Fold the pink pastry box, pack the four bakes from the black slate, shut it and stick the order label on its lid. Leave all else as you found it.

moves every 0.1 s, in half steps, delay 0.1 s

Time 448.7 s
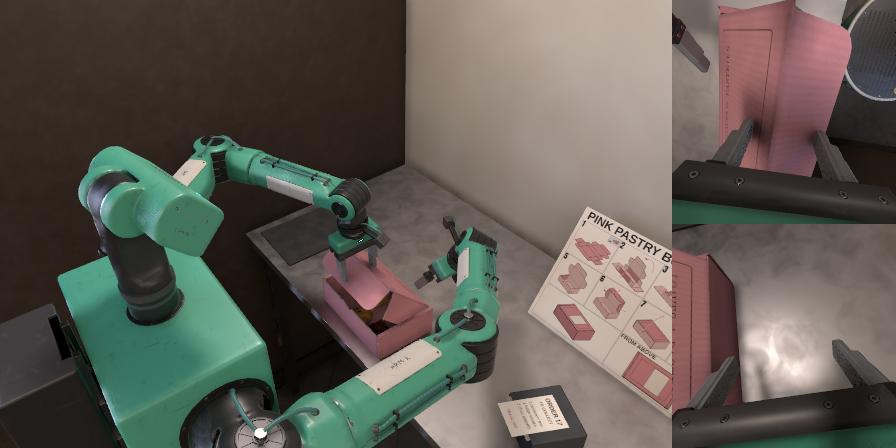C538 R548759524469582548585501553110e539692411 L504733502506600503415507447070e419676546

R467510496 L507528501
R484502492 L506534499
L506534499503500497500
L504534501
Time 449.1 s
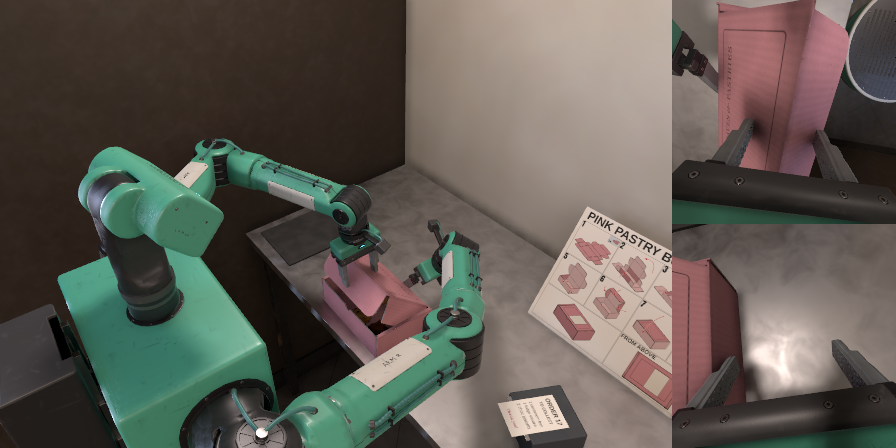C538 R543761525469582549585500553109e540693410 L505738502507600504415508447070e419679545

L502534501504500495500
L500534497506500490500
L494532495509500486500
L489530491509500486500
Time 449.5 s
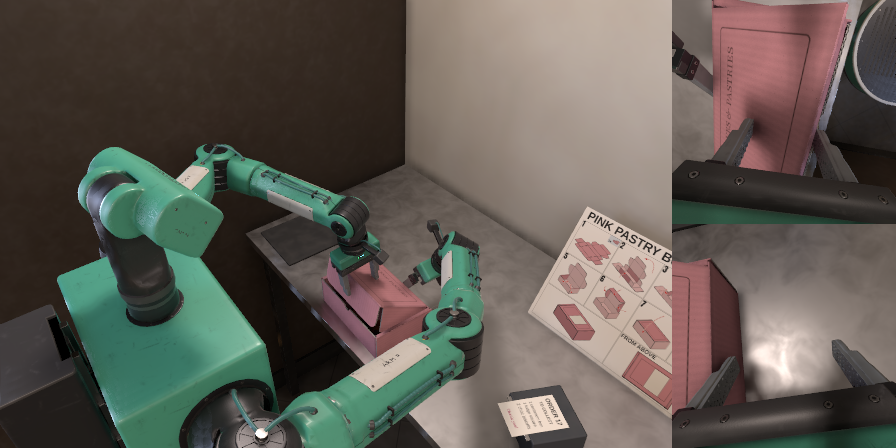C538 R542761525469582549585500553109e539693410 L504746502513599508416515448071e417683545

L489524491506500490500
L492514494
hold
hold
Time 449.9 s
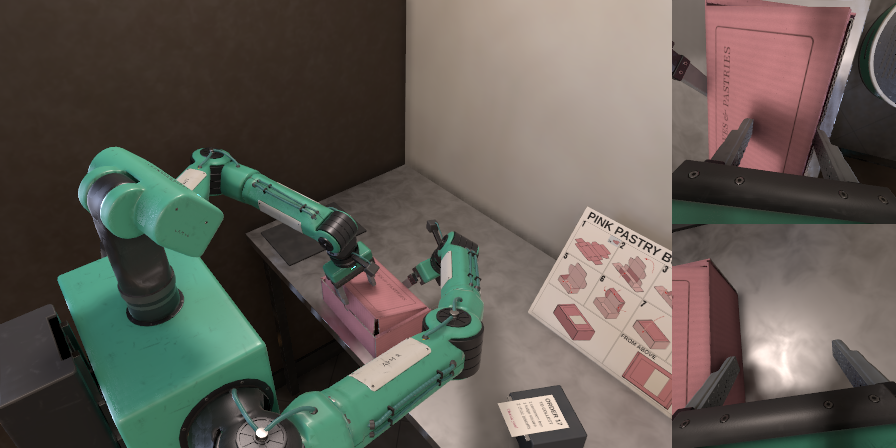C538 R542762526469582549585500553110e539693410 L503750501519597512417523448071e415684546

hold
hold
R498496496
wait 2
R514490493 L482502487496500507539
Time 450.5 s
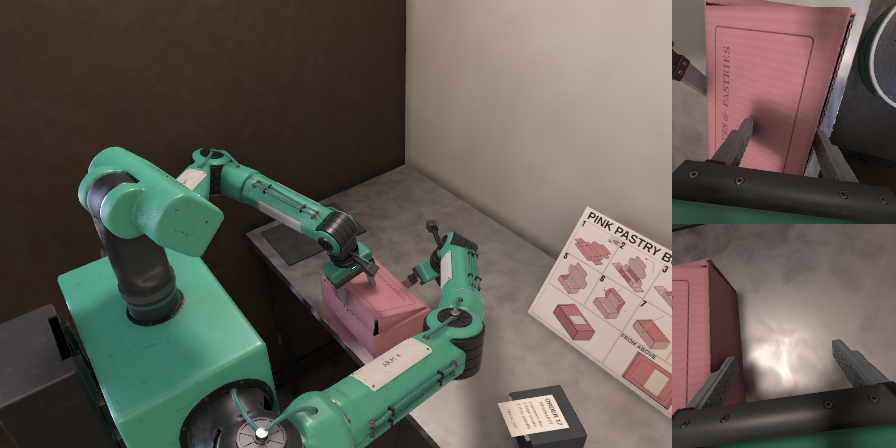C538 R542762525470582549585500553110e540692410 L503750501519597512417523448071e415684545

R530482486 L470506480494500513500
R541466467 L477516484490500518500
R541454448 L489522491488500521500
R538444436e557460435 L497526495488500521500
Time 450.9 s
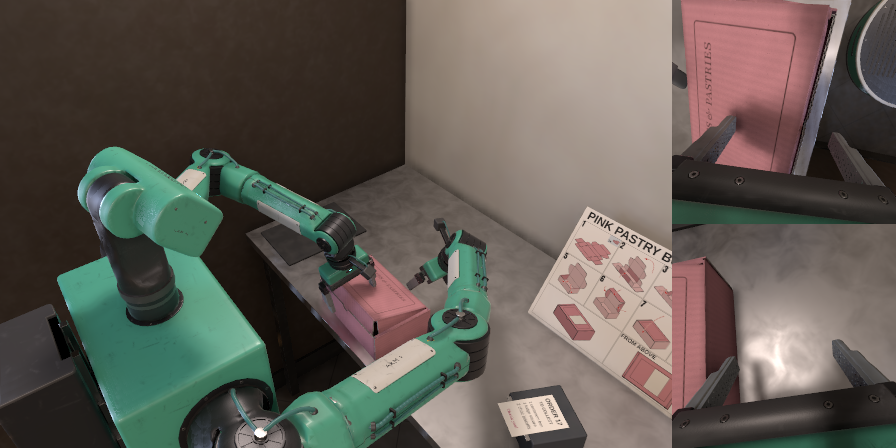C538 R549757521470582549585500553110e546689403 L499752499510599506416512447110e416685545

R529440431e555456431 L498522496490500518500
R526438428e549458429 L497512497494500510500
R522442430e541466432 L497504497
R516454446e527476449
